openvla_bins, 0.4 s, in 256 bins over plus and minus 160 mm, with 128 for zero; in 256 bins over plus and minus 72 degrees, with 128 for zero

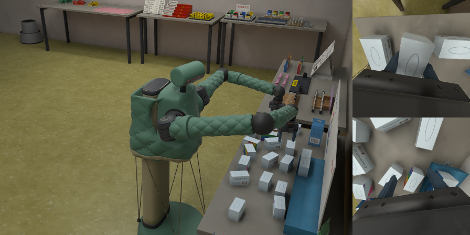R 707 144 2323, 0 89 45, 100 -3 6, 79. L 749 -2 2736, -1 89 45, 78 28 -55, 54. Base. Camera 1334, 1 -89 -46

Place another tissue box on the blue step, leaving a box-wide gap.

64 117 181 129 96 112 183 121 127 69 128 149 139 121 128 128 128
